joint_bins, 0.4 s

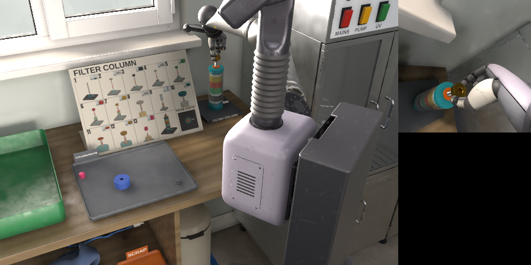R joints 129 58 42 54 78 78 -108, 518 -571 235, 0 0 -100, 15 -99 0, 16, tips 13 19 104, 13 59 105, 5 38 52, -8 36 47. Torso joints 775. Base. Camera -243 683 811, 47 -71 -53, -83 -55 -1

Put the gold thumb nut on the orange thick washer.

125 130 127 132 127 124 132 4 128 128 128 128 128 128 128 128 128 128 128 128 128 128 128 128
